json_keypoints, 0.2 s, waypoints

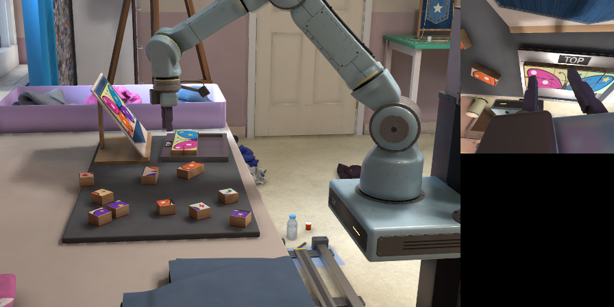R 594 -147 93, -2 9 -100, 16 -98 -9, 44. Camera 625 1346 482, -12 -95 -30, -99 12 1
{"arm": {"points": [596.1, -158.3, 212.6, 588.4, -116.0, 96.1, 598.9, -178.9, 90.2]}}

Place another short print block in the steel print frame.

{"arm": {"points": [622.3, -95.0, 212.3, 610.4, -55.2, 95.3, 628.7, -116.4, 90.1]}}
